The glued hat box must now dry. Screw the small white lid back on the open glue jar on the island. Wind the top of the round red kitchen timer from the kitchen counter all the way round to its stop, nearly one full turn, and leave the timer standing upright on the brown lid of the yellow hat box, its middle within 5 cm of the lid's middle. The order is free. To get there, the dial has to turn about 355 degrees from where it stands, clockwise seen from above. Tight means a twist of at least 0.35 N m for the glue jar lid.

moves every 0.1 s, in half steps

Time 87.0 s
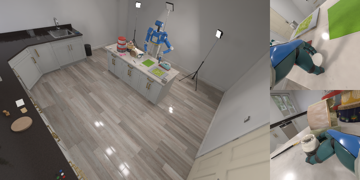C546 R570870906458550424412500548062t515509624i521588625m504586625e612818999 L699877885500600500514500599061t515492625i521417625m504415625e772811955

R500496502t500505500i500494500m500501500 Lt500496500i500505500m500505500
Rt500499500i500494500m500502500 Lt500496500i500505500m500505500
Rt500499500i500499500m500499500 Lt500496500i500505500m500505500
Rt501516498i500490499m500493499 Lt500496500i500505500m500505500
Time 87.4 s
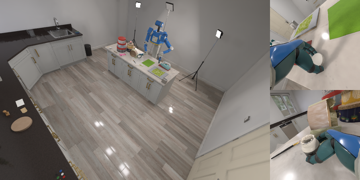C546 R570870906459550424412500548061t515509624i521583625m504586625e612817999 L699877884500600500514500599052t515488625i521422625m504421625e772811955

Rt502534493i500480497m500488498 Lt500501500i501500500m500505500
Rt504545487i499472495m500485497 Lt500499500i500501500m499500500
Lt501482498i500510499m500504499
Rt504544486i499469493m501482496 Lt503465492i499521495m500509497
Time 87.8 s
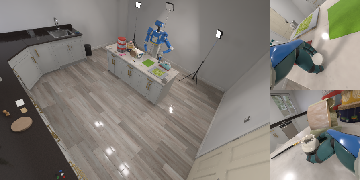C546 R570870906459550424412500548055t515513624i520583625m504584625e612817999 L699877884500600500514500599048t515487625i521424625m504423625e772811955

Lt504456486i499528492m501515495
Rt504544486 Le501494494
Lt504456485i499531491m501518495e506470473
Le508444453
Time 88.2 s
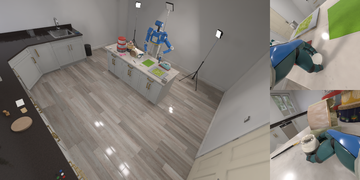C546 R570870906458550424412500548055t515513624i520582625m504583625e612818999 L699877885500600500514500599046t515485624i522424625m504423625e772809953

Le507428443
Lt503459487i498528492m500516496e501428444
Lt503466491i498523494m500513497e493432446
Lt503468492i499521495e489432449
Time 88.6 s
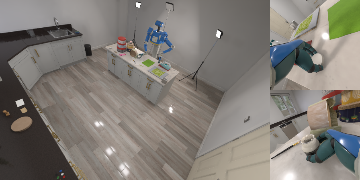C546 R570870906458550424412500548055t515513624i520582625m504583625e612818999 L699877885500600500514500599046t515486625i521425625m504424626e773795942

Le484440453
Le482444457
Le479450462
Le477452464
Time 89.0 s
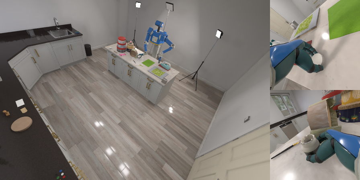C546 R570870906458550424412500548055t515513624i520582625m504583625e612818999 L699877884500600500514500599046t515486625i522425625m504424626e770784934

Le475460468
Le477462472
Le476466474
Le474468474
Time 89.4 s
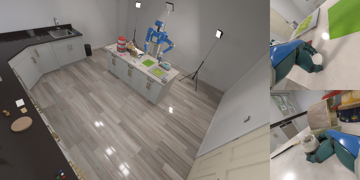C546 R570870906458550424412500548055t515513624i520582625m504583625e612817999 L699877884500600500514500599046t515486625i522425625m504424626e765776928

Le474470476
Le474474478
Le476472480
Le474476480
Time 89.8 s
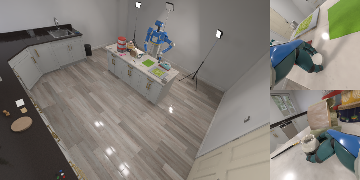C546 R570870906459550424412500548055t515513624i520582625m504583625e612817999 L699877885500600500514500599047t515486625i522425625m504424626e761770924

Le476476482
R501492506 L498484502
R505488508 L496468504
R514484517e481508516 L483450514500496500500e498472500
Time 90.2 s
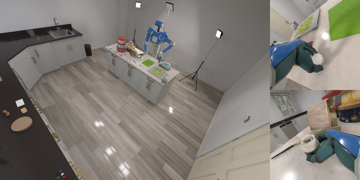C546 R570869906459550424412500548055t515513624i520582625m504583625e611819999 L699873885500600500514500599047t515486625i522425625m504424626e758765922

R524480526500498500500e479518530 L462440523500492500500
R536484539500496500500e480534548 L433444538500486500500
R545490550500494500500e489544557 L412454548500482500500
R551494556498492500500e491544561 L398462555500480500500t504465491i498523494m501514496
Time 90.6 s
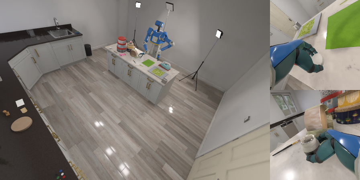C546 R578867914461551423411500545055t515513624i520582625m504583625e607825999 L685864892499600500504500600047t515486625i522425625m504424626e754763919

R553494556498492500500e493536559 L396464555500480500500t504461488i498526492m501515495
R555494555500492500500 L395466557500478500500t504457486i498528491m500517495
R555496555500492500500 L397466557500478498500t504455485i499530491
R555496555500492500500 L397466557500478498500
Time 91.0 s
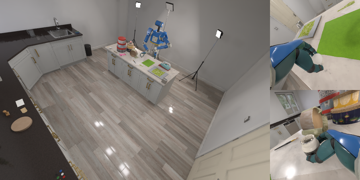C546 R589867924466551421408501540055t515513624i520582625m504583625e606832999 L664857902500600500489500599046t515486625i520425625m503424625e738772913

R555496555498492500500 L396464555500480500500e386528478
R553498554498494502500 L396464555500480500500e378520485
R549500550498494502500 L396464555500480500500e377522495
R538504539500496500500 L397466557500478500500e378526505
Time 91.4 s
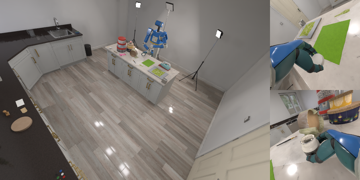C546 R599867934469550419407500536055t515513624i520582625m504583625e607837999 L644851913500600500475500597046t515486625i521425625m503424625e715777910

R524508526 L399466557500478500500e377524515
R513508515 L397468557500478500500e371502521
R509508509 L397474557500478500500e366476528
L396484555500478500500e363458538
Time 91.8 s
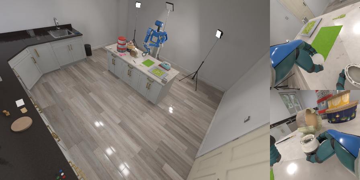C546 R602870937469550419407500536055t515513624i520582625m504583625e609838999 L623846924500600500460500592046t515486625i521425625m503425625e689778913

L398492555500478500500e372466549
L406500550500480500500e388478556
L420508545500484500500e411496556
L441510533500490502500
